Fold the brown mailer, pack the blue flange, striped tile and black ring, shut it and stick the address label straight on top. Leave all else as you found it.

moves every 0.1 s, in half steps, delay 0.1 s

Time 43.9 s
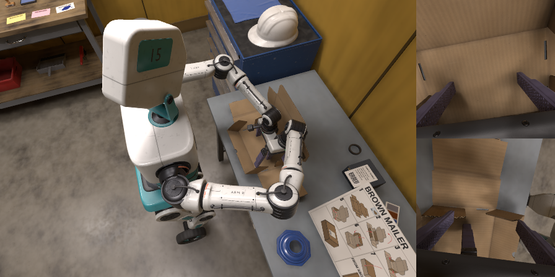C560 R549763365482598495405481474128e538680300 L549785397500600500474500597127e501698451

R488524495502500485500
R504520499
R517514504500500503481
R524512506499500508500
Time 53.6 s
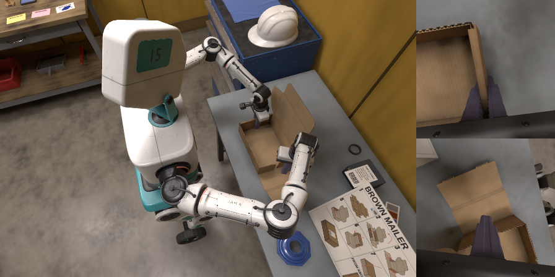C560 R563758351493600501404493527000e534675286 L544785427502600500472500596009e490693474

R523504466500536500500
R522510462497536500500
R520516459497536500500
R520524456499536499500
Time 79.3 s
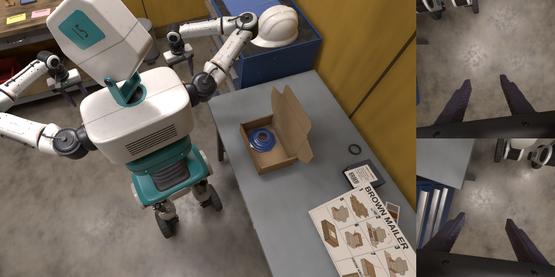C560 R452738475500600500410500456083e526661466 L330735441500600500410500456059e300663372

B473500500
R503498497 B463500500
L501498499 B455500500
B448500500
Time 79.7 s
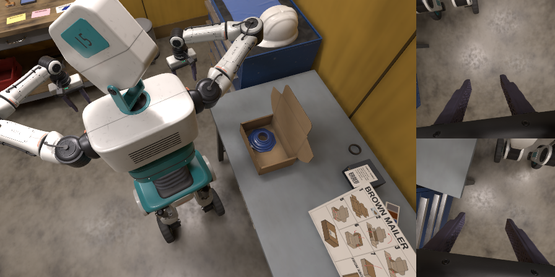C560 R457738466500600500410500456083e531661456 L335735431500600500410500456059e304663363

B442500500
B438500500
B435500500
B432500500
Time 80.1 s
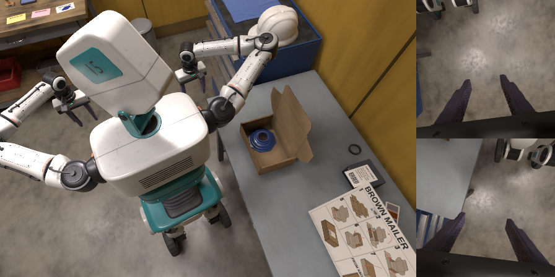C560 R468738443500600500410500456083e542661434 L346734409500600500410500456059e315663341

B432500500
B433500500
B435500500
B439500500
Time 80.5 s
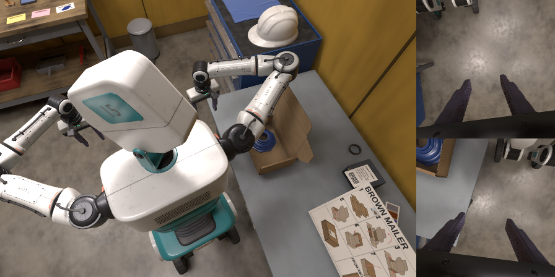C560 R481738417500600500410500456083e555661407 L359734382500600500410500456059e329663314

B444500500
B450500500
B458500500
B466500500
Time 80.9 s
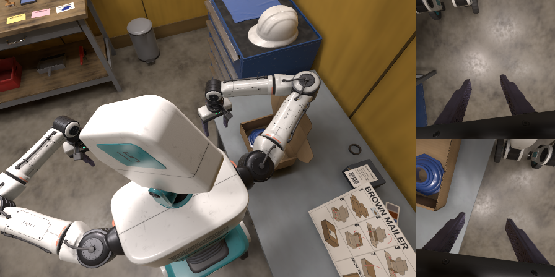C560 R492738394500600500410500456083e566661385 L370734360500600500410500456059e340663292

B475500500
B484500500
hold
B499500494
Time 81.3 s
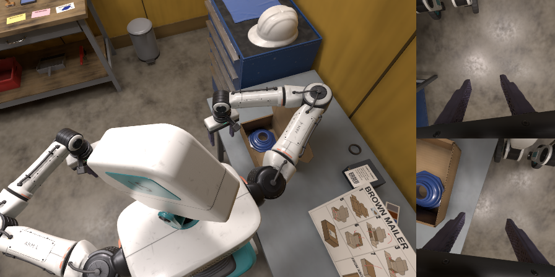C560 R497738384500600500410500456083e571661374 L376734349500600500410500456059e345663281

B501500482
B500500469
L503498500 B500500457
R501500499 B499500447
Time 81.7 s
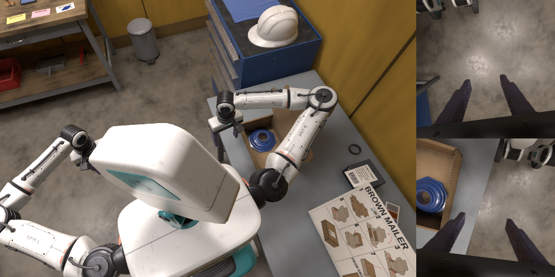C560 R503738383500600500408500460083e576661369 L379734354500600500408500460059e345663288

L501500501 B499500439
R503500500 B500500432
L503500500 B500500427
L501500501500502500500 B500500424
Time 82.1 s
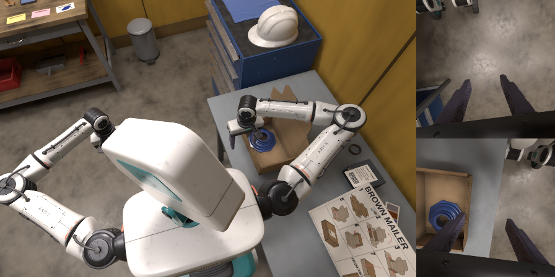C560 R519738377500600500403500475083e592661350 L393734368500600500403500475059e350663312

B500500424
B500500426
B500500431
B500500437
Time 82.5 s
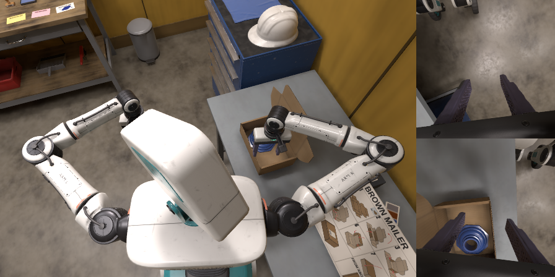C560 R542738365500600500400500497083e606661321 L417734386500600499400500498059e362663340

B500500445
B500500454
B500500466
R499500501 L497500500 B500500478
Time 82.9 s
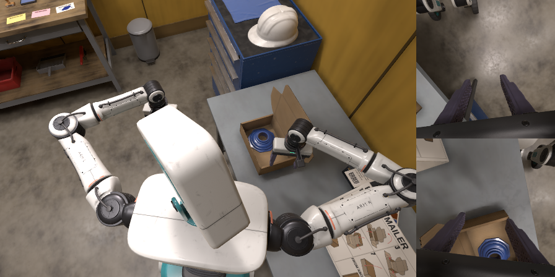C560 R558738352500600500401500516083e612661299 L439734395500600499401500517059e375663359

B500500490
R496500501 L497500500501498499500
hold
R500500500 L500500500500500500500
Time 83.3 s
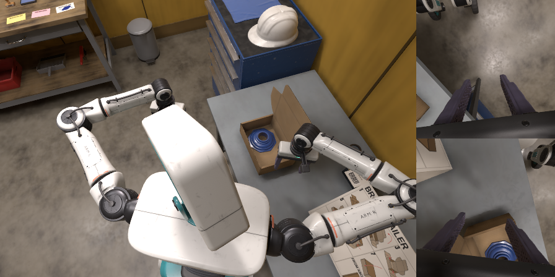C560 R561738347500600500402500521083e613661294 L445734397500600500402500522059e378663363

L500500500
hold
hold
R541494483501504499500
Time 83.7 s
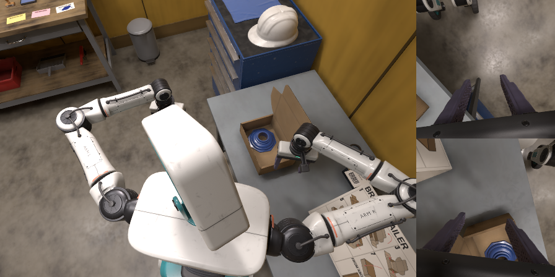C560 R561738348500600500402500521083e613661294 L445734397500600500402500522059e378663362

R581488465501506499500
R598486456503508500500
R599488461503508500500
R602490477501508499500
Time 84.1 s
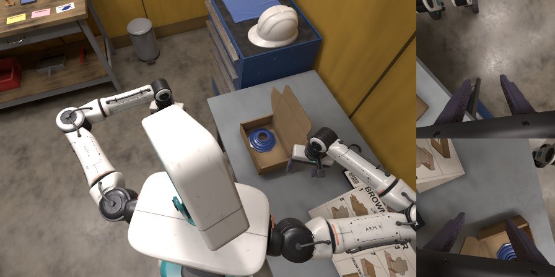C560 R575736342500600501403500525083e617667278 L445734397500600500402500522059e378663362

R605494492502506496500
R606498511502506496500
R605502525501508499500
R603504532501508499500
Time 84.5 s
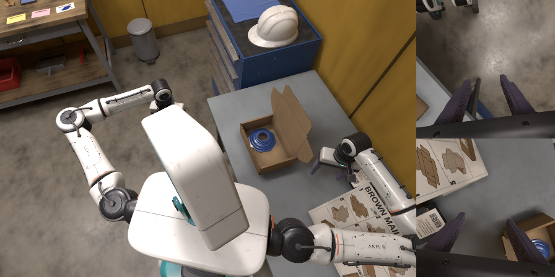C560 R598735339501600503405500530083e617672265 L445734397500600500402500522059e378663362

R601506533503506497500
R603512526503506497500
R604520518503506497500
R601528509504506496500
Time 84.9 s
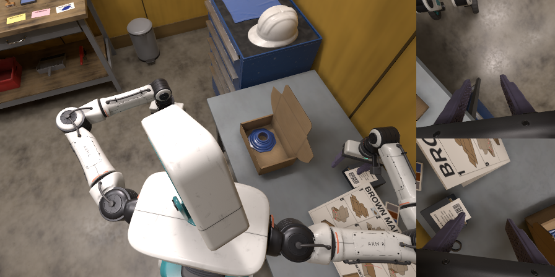C560 R617736345501600504406499534083e617672267 L445734397500600500402500522059e378663362

R599534500504506496500e499496511
R600536489502506496500e499496511
R598538481502506496500e498500507
R587538460503506497500e499508490
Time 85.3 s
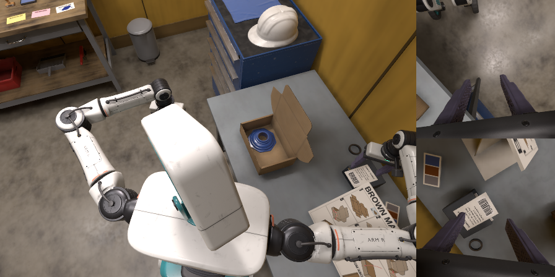C560 R642743345502600506408499539083e617671270 L445734397500600500402500522059e378662362

R576536444503504497500
R566536426
R559534419501502499500
R558532417501504499500
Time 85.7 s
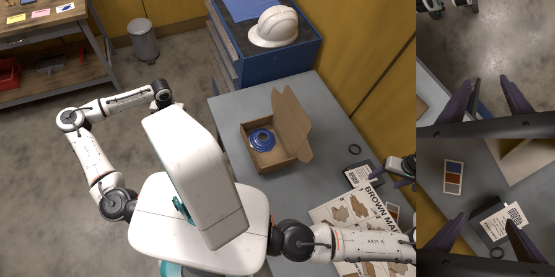C560 R658752333503600507409500542083e617674266 L445734397500600500402500522059e378663362

R555534417
R555534417500502497500
R550530421500502497500
R531518451
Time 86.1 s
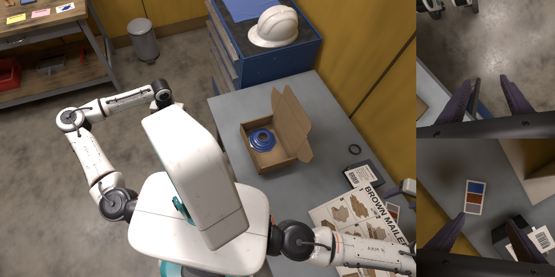C560 R669758317503600508410499543083e616676259 L445734397500600500402500522059e378663362

hold
hold
hold
R500500500500502500500
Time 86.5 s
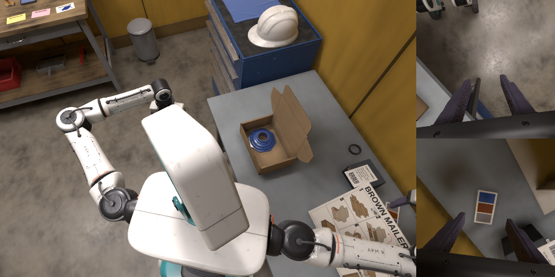C560 R675761309504600508410500544083e615677257 L445734397500600500402500522059e378663362

hold
R501520501
R504556502
R505580503
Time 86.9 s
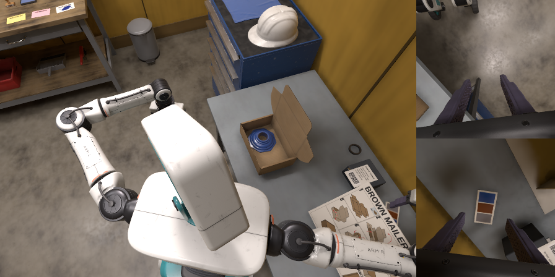C560 R675763309504600508410500545083e615677258 L445734397500600500402500522059e378663362

R505586503
R503574500
R500558500
R500536500
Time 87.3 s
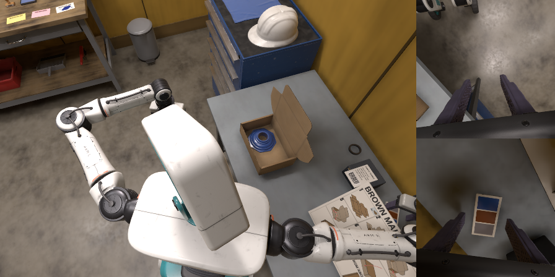C560 R676780309504600507410500545083e617678269 L445734397500600500402500522059e378663362

R500516500
hold
hold
R501498501500500500460
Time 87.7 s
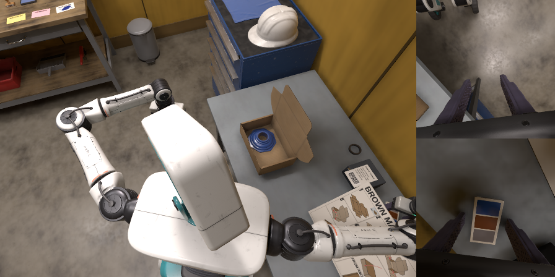C560 R675785309504600508410500545083e617679272 L445734397500600500402500522059e378663362

R501500501500500500460
R500500500500500500460
R500500500500500500460
R500500500500500500460
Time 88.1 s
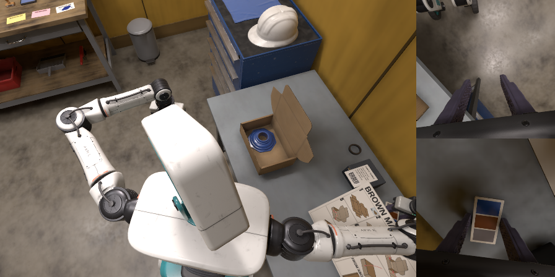C560 R676785309504600508410500545054e617679272 L445734397500600500402500522059e378663362

R500500500500500500490
R499476499500500500490
R497432497500500500490
R497398497
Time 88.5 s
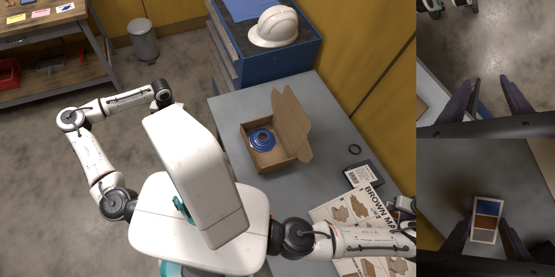C560 R675781309504600507410500544054e617679270 L445734397500600500402500522059e378663362

R496388496
R498414494
R500460497
hold
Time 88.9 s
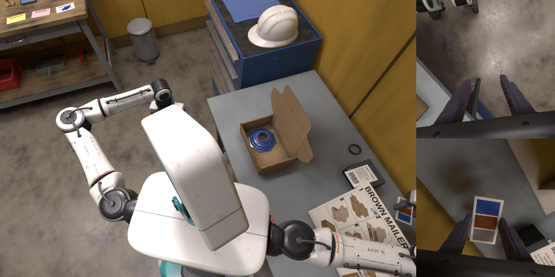C560 R675762308504600508411500545054e615677257 L445734397500600500402500522059e378663362

hold
hold
hold
hold
R476486537500502500500
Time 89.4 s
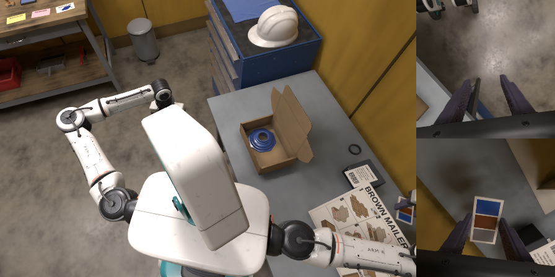C560 R675761308504600508410500545054e615676257 L445734397500600500402500522059e378663362

R450472573500504500500
R441466590500504500500
R442468589500506500500
R442468589501506501500
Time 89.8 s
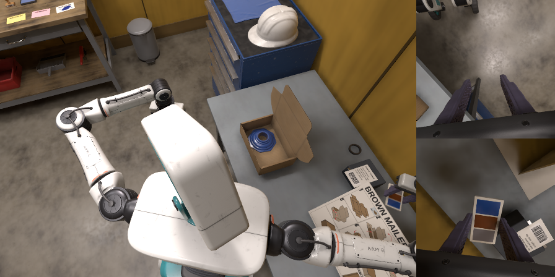C560 R667757321505600507412501547054e616676259 L445734397500600500402500522059e378663362

R439468586501506501500
R434466580501508501500
R425464566500510500500
R412462546500514500500
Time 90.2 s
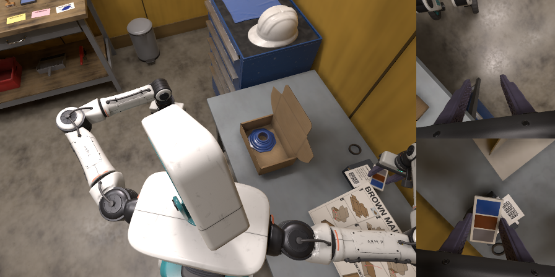C560 R651749341505600508415500552054e617674267 L445734397500600500402500522059e378663362

R402464525501518501500
R399466512500520503500
R398468505500522503500
R396476494500524503500
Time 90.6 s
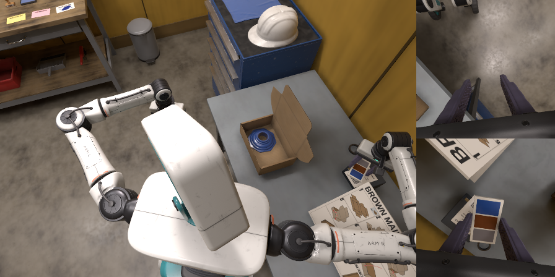C560 R630741346506600507423501564054e617673267 L445734397500600500402500522059e378663362

R395484484500524503500
R394494474500524503500
R394500468499526501500
R396504467499528501500
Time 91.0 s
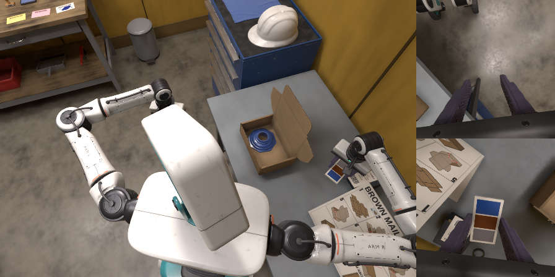C560 R607738342508599506436500577054e617673265 L445734397500600500402500522059e378663362

R394506471500528503500
R395514486498528504500
R395524502498530504500e504484568 Le499500499
R398532521500530503500
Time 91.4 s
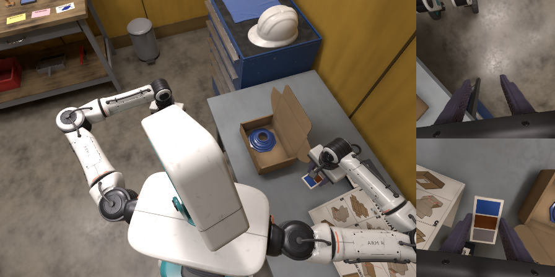C560 R585740338508600504454500589054e617673268 L445734396500600500402500522059e378663362

R406534538501528501500
R420538557500520503500
R437538577500514503500
R453538589e462498608
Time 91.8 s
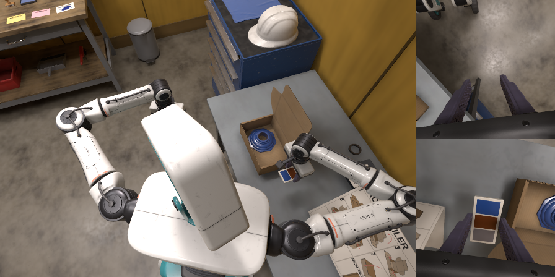C560 R566748348509600502470501595054e615670292 L445734397500600500402500522059e378663362

R466536597
R471534600
R471538597
R478554581
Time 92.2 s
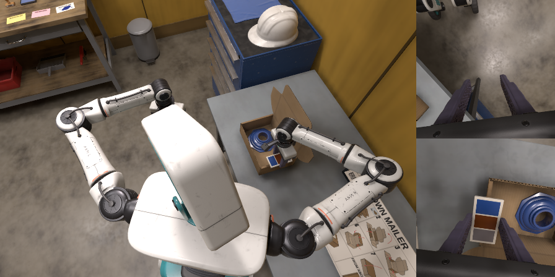C560 R558756368508600501472501596054e606671313 L445734397500600500402500522059e378663362

R485572559
R494590532e472536532
R499598511
R504584502
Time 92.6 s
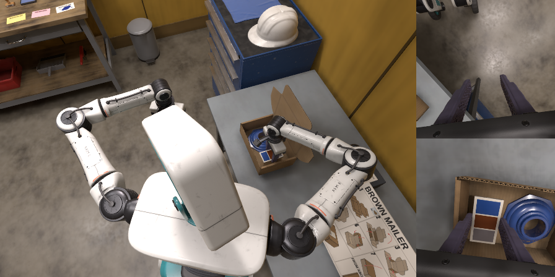C560 R555770378508600502472501596054e597678325 L445734397500600500402500522059e378663362

R504562499501500499510
R503532500501500499509
R501510501
hold
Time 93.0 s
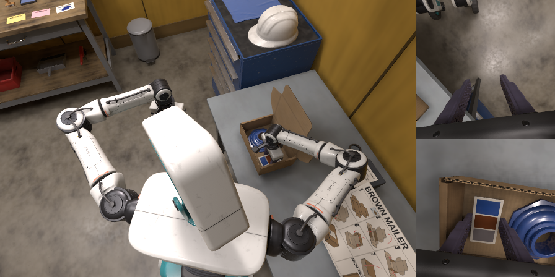C560 R555784378509600502472500596054e595685327 L445734397500600500402500522059e378663362

hold
hold
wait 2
R501454499
R501408499
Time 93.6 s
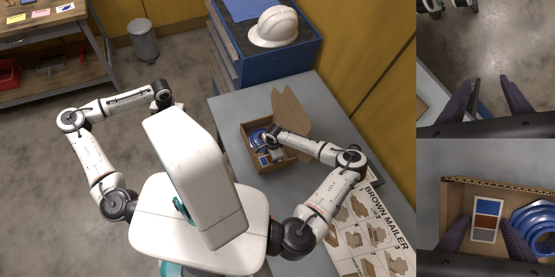C560 R555784379509600503472500596063e595685327 L445734397500600500402500522059e378663362

R500390497e516446485
R502396493499500501521e516446485
R509406474e523452472
R517424447497498500500
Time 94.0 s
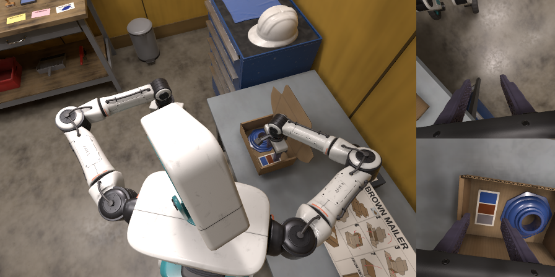C560 R555765378508600503472499596063e599674323 L445734397500600500402500522059e378662363

R526442424499496499500
R530462407499494499500
R532472403499494501500
R534472403499496501500
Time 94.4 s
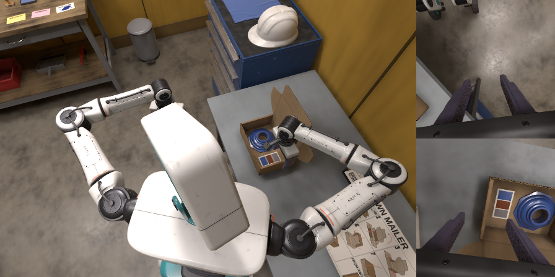C560 R560749363509600504469499595084e608669309 L445734397500600500402500522059e378662363

R545472409499496499500
R559474419499496496500
R580478440498496494500
R599482464499498493500
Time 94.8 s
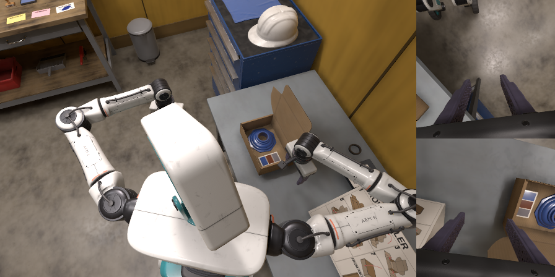C560 R570743343509599505466499594084e616670286 L445734397500600500402500522059e378662362

R609484484502498490500
R609488497504498489500
R605496516504500486500
R604504536504500483500
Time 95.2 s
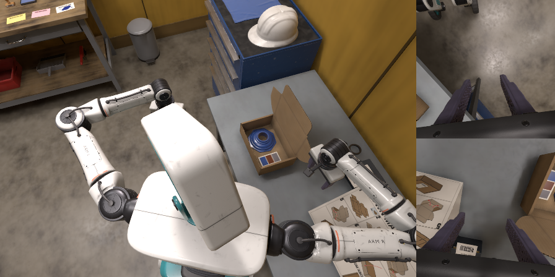C560 R592739339515599507464499593084e617672267 L445734397500600500402500522059e378662362

R600510550505500482500
R596512557505500482500
R594514561507500483500
R594514564508500482500
